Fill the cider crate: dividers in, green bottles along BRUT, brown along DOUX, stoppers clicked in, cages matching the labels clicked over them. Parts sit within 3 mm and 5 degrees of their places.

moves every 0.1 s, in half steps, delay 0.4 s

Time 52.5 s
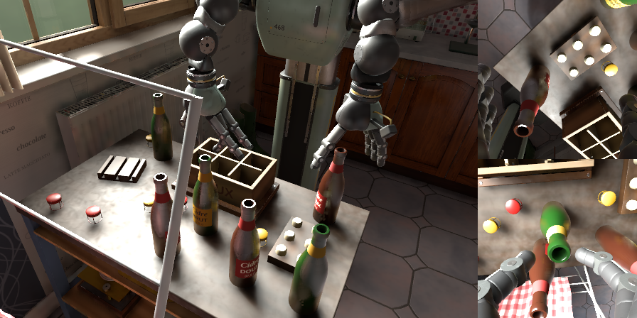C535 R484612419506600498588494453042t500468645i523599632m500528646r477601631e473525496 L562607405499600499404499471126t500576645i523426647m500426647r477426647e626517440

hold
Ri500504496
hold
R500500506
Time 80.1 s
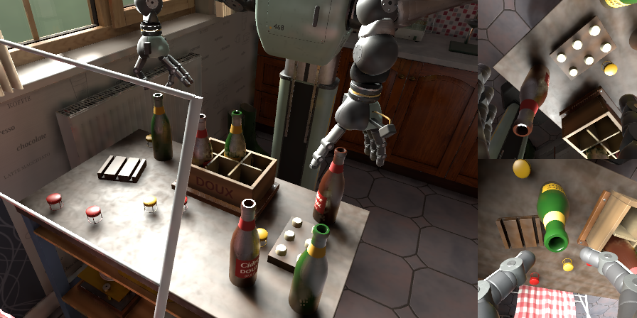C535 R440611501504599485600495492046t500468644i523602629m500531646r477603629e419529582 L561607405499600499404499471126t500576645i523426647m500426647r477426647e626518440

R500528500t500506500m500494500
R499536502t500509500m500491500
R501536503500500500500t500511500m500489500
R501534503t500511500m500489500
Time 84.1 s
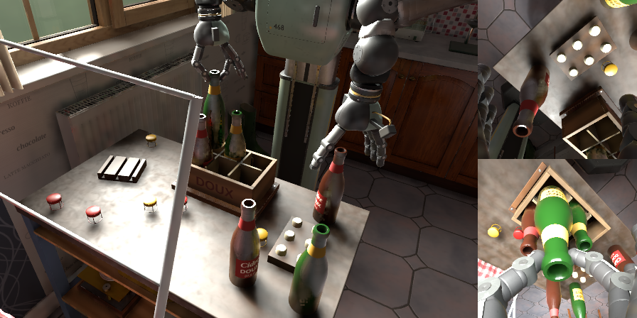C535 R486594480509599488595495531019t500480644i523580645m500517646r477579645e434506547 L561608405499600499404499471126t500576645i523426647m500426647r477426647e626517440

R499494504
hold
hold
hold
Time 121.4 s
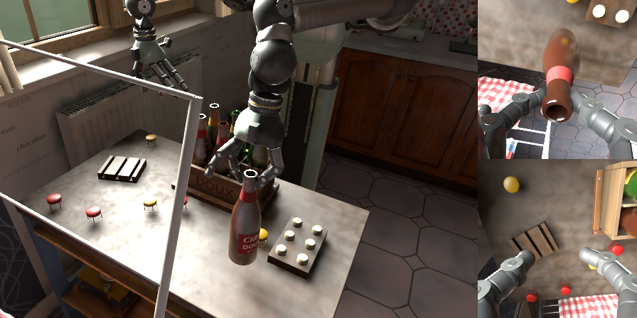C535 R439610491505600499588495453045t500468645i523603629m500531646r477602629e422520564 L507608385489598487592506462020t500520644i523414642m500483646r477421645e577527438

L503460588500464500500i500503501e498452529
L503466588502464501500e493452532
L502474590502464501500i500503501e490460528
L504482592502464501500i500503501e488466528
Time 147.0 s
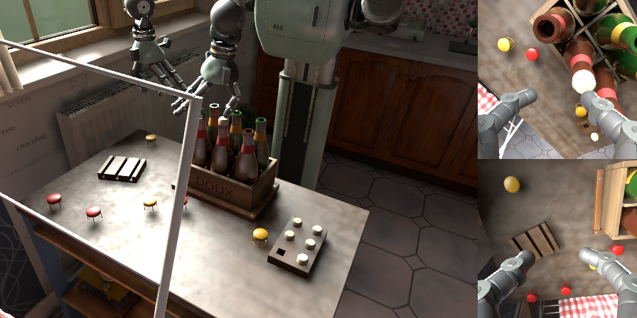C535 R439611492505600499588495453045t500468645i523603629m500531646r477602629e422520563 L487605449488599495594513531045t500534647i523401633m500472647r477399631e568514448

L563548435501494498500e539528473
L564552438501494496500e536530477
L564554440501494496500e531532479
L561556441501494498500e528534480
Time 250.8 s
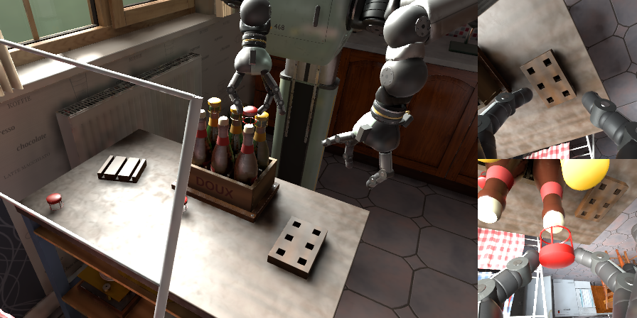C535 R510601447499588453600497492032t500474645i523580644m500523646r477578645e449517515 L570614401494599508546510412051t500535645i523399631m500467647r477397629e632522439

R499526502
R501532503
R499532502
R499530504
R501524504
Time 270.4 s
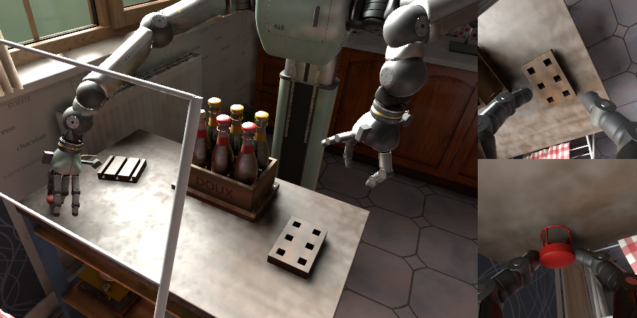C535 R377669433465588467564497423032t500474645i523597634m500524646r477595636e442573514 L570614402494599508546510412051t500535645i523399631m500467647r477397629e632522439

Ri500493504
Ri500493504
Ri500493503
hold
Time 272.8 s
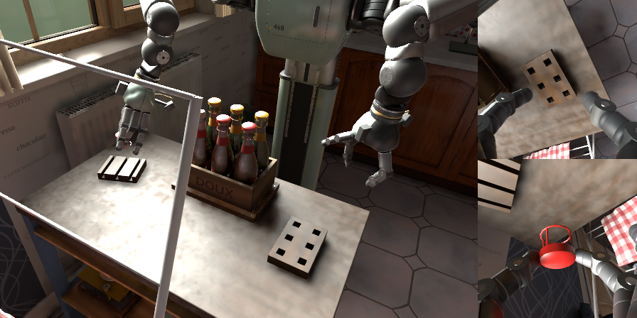C535 R430623449458588480538497407032t500475645i523578645m500524646r477589640e433530526 L570613402495599508546510412051t500535645i523399631m500467647r477397629e632522439

R591450530503516499500e581434486
R595456531503514499500e585440488
R593464531501514498500e576454489
R582478527501514498500e572464489
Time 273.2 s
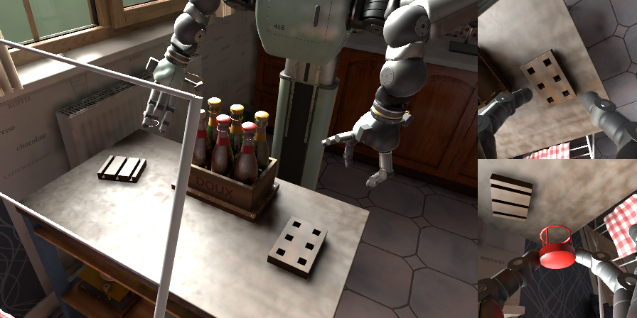C535 R448609455455588485527497404032t500475645i523578645m500524646r477589640e448509521 L570614401494599508546510412051t500535645i523399631m500467647r477397629e632522439

R562494522501512498500e557480488
R535506515501510498500e533498484
R516514508501506498500e512510483
R505512504
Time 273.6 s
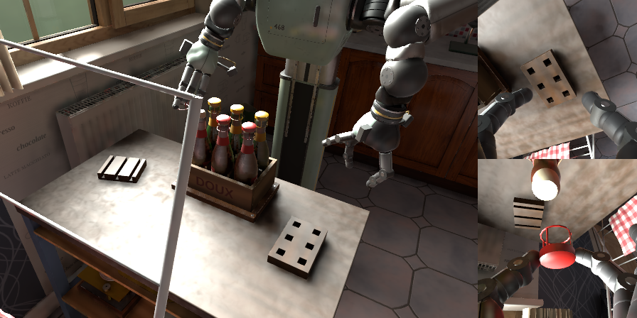C535 R468600461454588490516497401032t500475645i523578645m500524646r477589640e465496519 L570614401494599508546510412051t500535645i523399631m500467647r477397629e632522439

hold
hold
hold
hold
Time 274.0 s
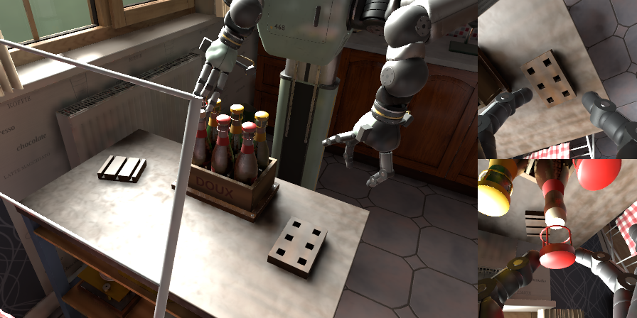C535 R478600464454589494509498400032t500475645i523578645m500524646r477589640e473494517 L570614401494599508546510412051t500535645i523399631m500467647r477397629e632522439

R497500501
R496502501
R496500501
hold
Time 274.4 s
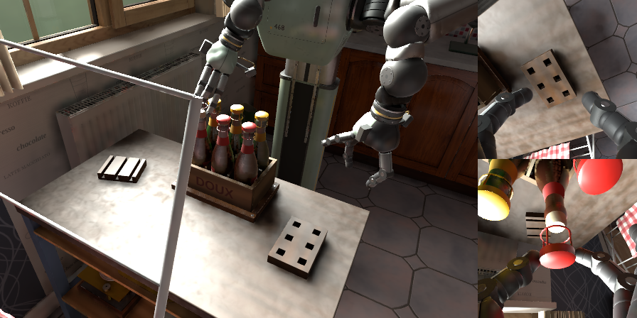C535 R478601464454589494509498400032t500475645i523578645m500524646r477589640e473494517 L570614402494599508546510412051t500535645i523399631m500467647r477397629e632522439

hold
hold
R499514504
R499528502499500502500
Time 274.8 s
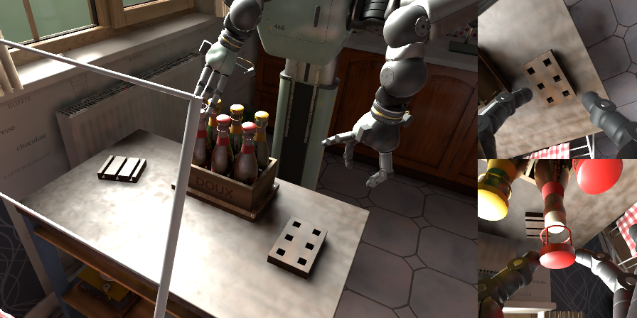C535 R478601464454589494509498400032t500475645i523578645m500524646r477589640e473494516 L570614401494599508546510412051t500535645i523399631m500467647r477397629e632522439

R499534502
R499534502
R501530504
R501524504
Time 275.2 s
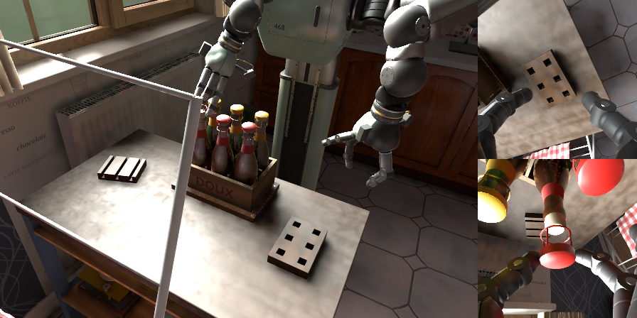C535 R477603464454589494509498400032t500475645i523578645m500524646r477589640e473495516 L570614402494599508546510412051t500535645i523399631m500467647r477397629e632522439

R499514504
hold
hold
hold
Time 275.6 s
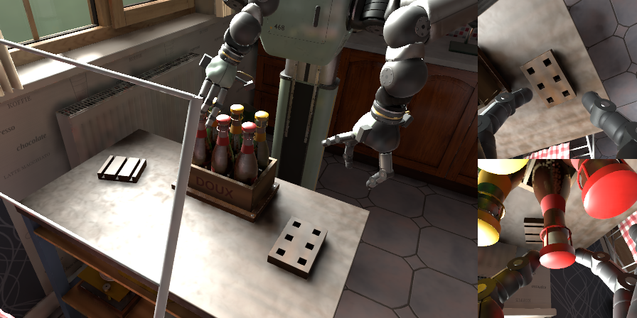C535 R478610464454588494509498400032t500475645i523578645m500524646r477589640e473499512 L570614401494599508546510412051t500535645i523399631m500467647r477397629e632522439

Rt500505499m500493499
R499500504t500499500m500499500
R499502502m500501500
R499502502t500499500
R499502504t500499500m500501500
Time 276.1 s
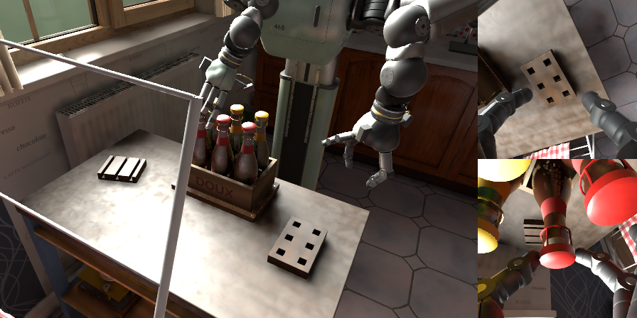C535 R477612464454588494509498400032t500475645i523578645m500524646r477589640e472500511 L570614401494599508546510412051t500535645i523399631m500467647r477397629e632522439

Rt500498500i500502499m500501500r500501499
R499498502t500494500i500505498m500505500r500502498
R499492502t500492500i500514493m500507500r500508494e508494501
R501476503t500494500i500515492r500510492
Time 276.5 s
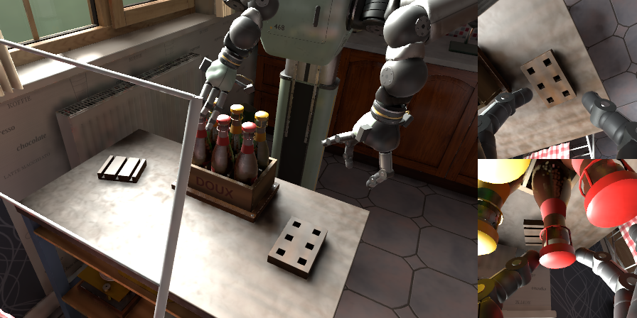C535 R477612464454588494509498400035t500473645i523578645m500526646r477589640e473501510 L570614401494599508546510412051t500535645i523399631m500467647r477397629e632522439

R502464501t500496500i500513491r500510492
R503470486494498500500i500512491
R504484472490494499500i500509493r500504496
R506496466488494498500
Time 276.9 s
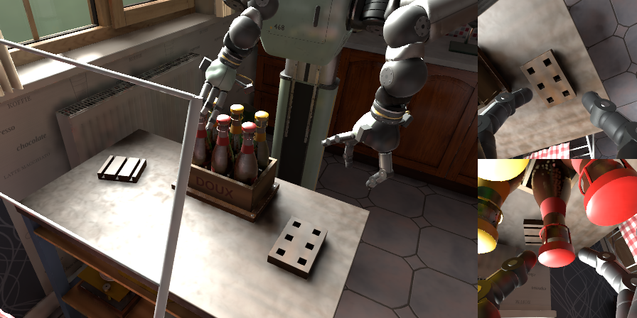C535 R477611464453588494509498400046t500468645i523586641m500531647r477593637e473500511 L570614401494599508546510412051t500535645i523399631m500467647r477397629e632522439

R504504470489494500500i500503498r500502499
R503506484
R501506498i500501499
R499510502498500499500
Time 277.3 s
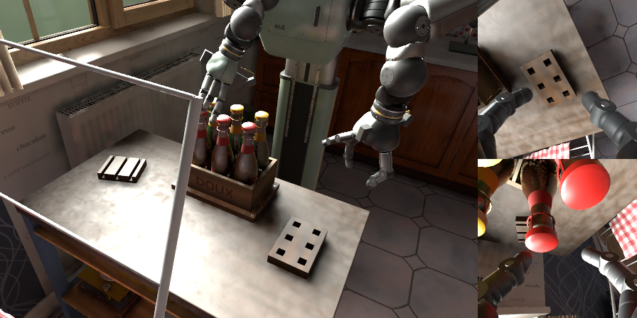C535 R478606459454588488512493401050t500465645i523600631m500533646r477601630e473497513 L570614402494599508546510412051t500535645i523399631m500467647r477397629e632522439

R499512502
R499516502
R499518502
R499520502t500500501
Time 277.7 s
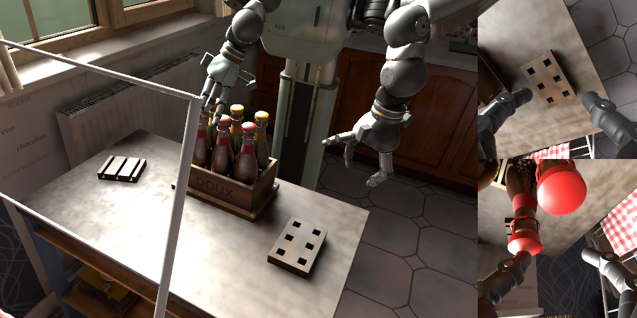C535 R479607455454587484514490402051t500464645i523602629m500533646r477603629e474498512 L570614402494599508546510412051t500535645i523399631m500467647r477397629e632522439

R499522502
hold
Rt500500502
R498522499
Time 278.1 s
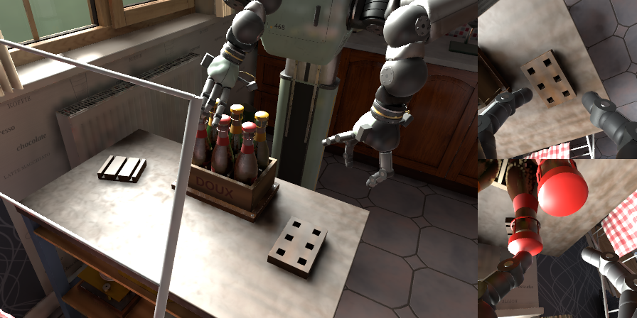C535 R479607455453587485514490401051t500465644i523603629m500533646r477603629e474499511 L570614402494599508546510412051t500535645i523399631m500467647r477397629e631522439

hold
R500520500t500499502
R499508502
R497496503495498496500t500499502e492492512
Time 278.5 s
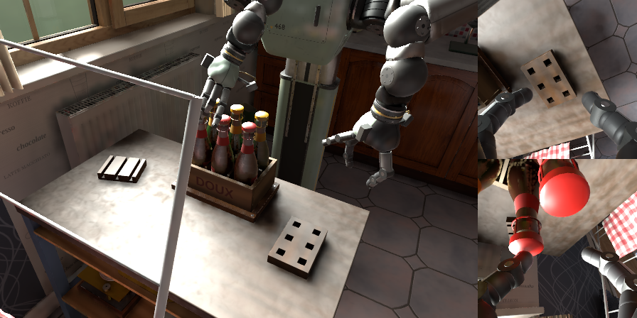C535 R479607456453587486514491401050t500465644i523603629m500533646r477603629e475499511 L570614402494599508546510412051t500535645i523399631m500467647r477397629e631522439

R485488505496494494500e476486526
R472482513499488491500e453484537
R448486526500482489500t500501499e426488553
R424496535500480487500e395508565
R406506537503476484500e373532576
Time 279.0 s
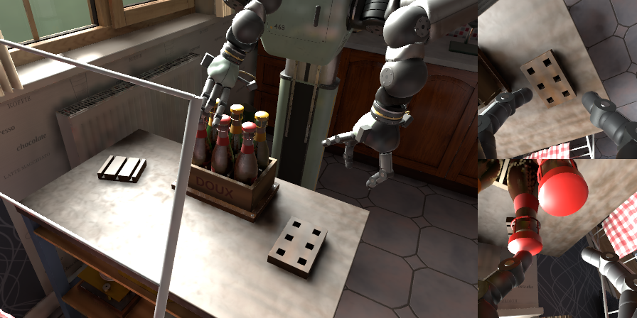C535 R479607455454588485514491401051t500464646i523603629m500533646r477603629e474498512 L570614401494599508546510412051t500535645i523399631m500467647r477397629e631522439

R400510537506474483500e368552587
R400510537506474483500e378564593
R400508537505472485500e401564594
R399508539507470486500e419564590
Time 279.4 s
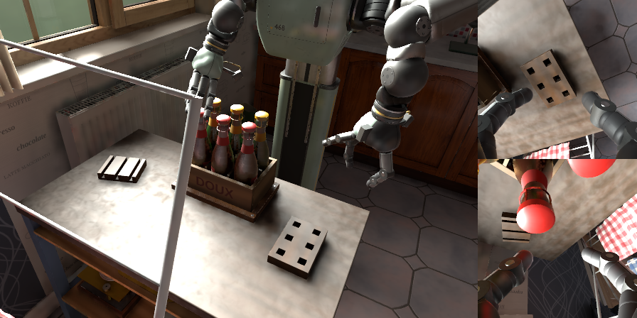C535 R471605458461590481524490403051t500465646i523603629m500533646r477603629e459497523 L570614401494599508546510412051t500535645i523399631m500467647r477397629e632522439

R402508538510470484500e439562576
R400512537512470485500e458550559
R401512535511470487500e470546543
R401512535511472487500
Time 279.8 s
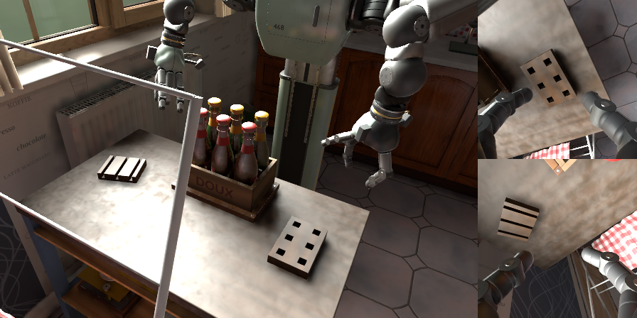C535 R448607467479595479543489410050t500465645i523603629m500533646r477603629e433509544 L570614401494599508546510412051t500535645i523399631m500467647r477397629e632522439

R403512534510474489500
R413512531510476491500
R424514528509478493500
R451514519508482494500
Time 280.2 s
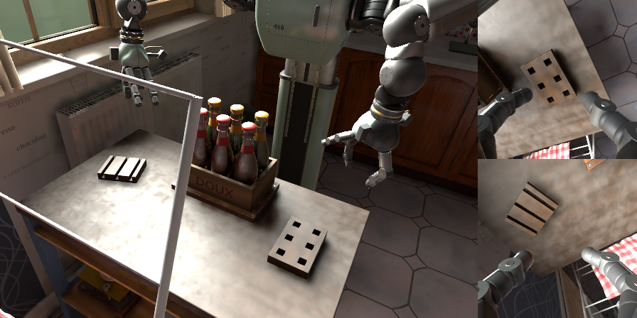C535 R426610475495598483561489421050t500465645i523603629m500533646r477603629e423520559 L570613402494599508546510412051t500535645i523399631m500467647r477397629e632522439

R473514510508488496500
R492508504504494499500
hold
hold
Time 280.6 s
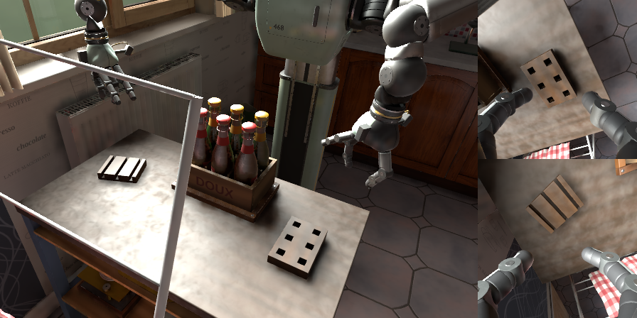C535 R407613481506599490573489433050t500465645i523603629m500533646r477603629e421524560 L570613402495600508546510412051t500535645i523399631m500467647r477397629e632522439

R501498503
hold
hold
R502500501
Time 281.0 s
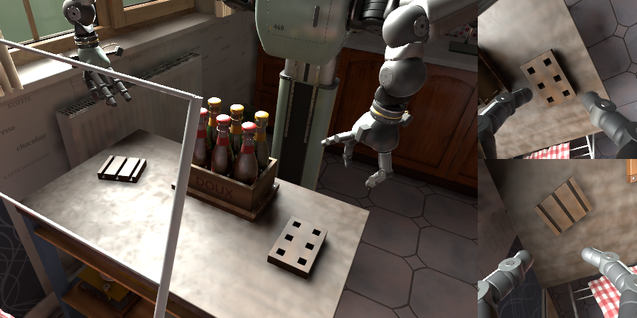C535 R403615482509599494577490437050t500465645i523603629m500533646r477603629e422525556 L570614402495599508546510412051t500535645i523399631m500467647r477397629e632522439

R504500501
hold
hold
hold
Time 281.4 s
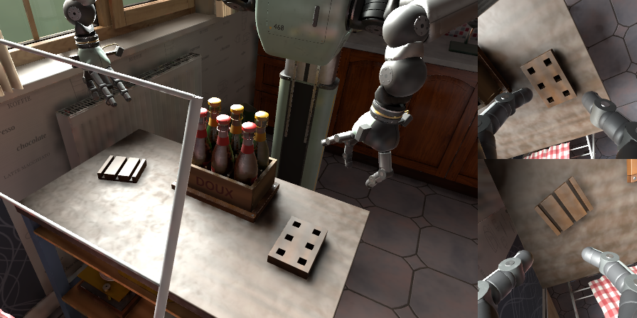C535 R403615483508599494577490437050t500465645i523603629m500533646r477603629e422525556 L570613402495599508546510412051t500535645i523399631m500467647r477397629e632522439

hold
hold
hold
hold
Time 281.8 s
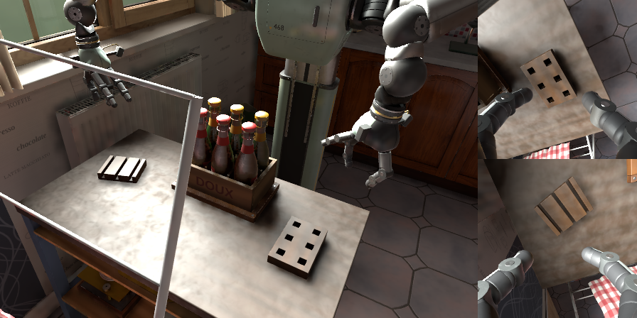C535 R404615482508599494577490437050t500465645i523603629m500533646r477603629e422525556 L570613402495600508546510412051t500535645i523399631m500467647r477397629e632522439

hold
hold
hold
hold
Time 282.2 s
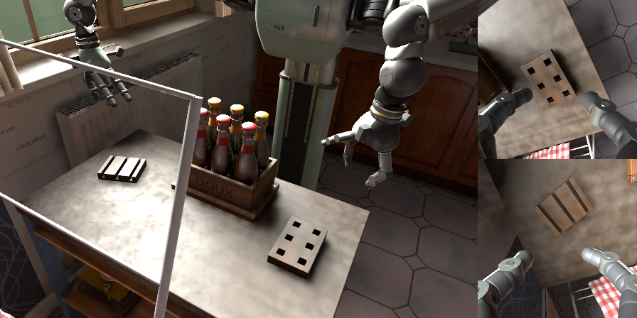C535 R404615482508599494577490437050t500465645i523603629m500533646r477603629e422525556 L570613402495599508546510412051t500535645i523399631m500467647r477397629e632522439

done
